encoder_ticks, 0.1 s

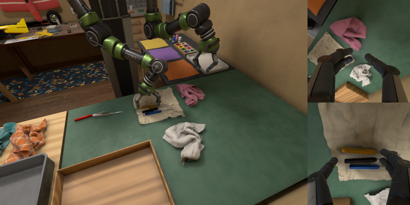R joints -45 22 57 -28 -108 -46, 436 68 39, 0 0 -100, 0 100 0, 102, tips 0 -61 146, 12 59 147, -12 59 146. L joints 17 -2 120 -15 -80 -159, 466 365 222, 0 0 -100, 77 64 0, 28, tips 0 23 145, 12 -22 146, -12 -22 147. Torso joints 737. Base. Camera 985 -63 600, -69 21 -70, 32 95 -4
1532,2299,2695,1726,824,1523,102,0,-61,146,12,59,147,-12,59,146,2238,2021,3410,1881,1138,236,28,0,23,145,12,-22,146,-12,-22,147,737,0,0,2048

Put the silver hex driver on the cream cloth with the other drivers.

1544,2265,2766,1718,792,1500,103,0,-61,145,12,59,147,-12,59,146,2237,2021,3410,1881,1138,236,29,0,23,145,12,-23,146,-12,-22,147,737,0,0,2048
